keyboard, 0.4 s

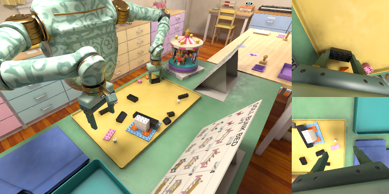R -157 401 393, 0 100 1, -51 1 -86, 79. L 56 572 913, 0 100 0, -95 0 -31, 63. Base. Camera 598, -1 62 78, 100 1 0

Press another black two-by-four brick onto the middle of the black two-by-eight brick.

L> a3 r10 s18 e2 x10
